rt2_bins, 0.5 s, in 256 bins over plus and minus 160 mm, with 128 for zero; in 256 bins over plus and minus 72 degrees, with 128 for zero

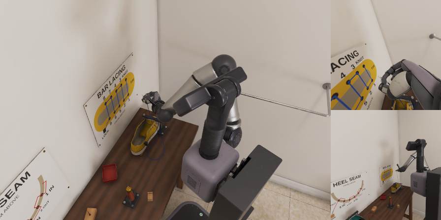R 478 -73 333, 88 27 -39, 28 -96 -3, 0, tips 15 33 91, 16 43 93, 6 38 53, -9 36 47. Base. Camera -161 426 1098, 48 -49 -73, -71 -71 0

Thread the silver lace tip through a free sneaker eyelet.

0 125 131 152 129 120 127 255 128 128 128 128 128 128 128 128 128 128 128 128 128 128 128
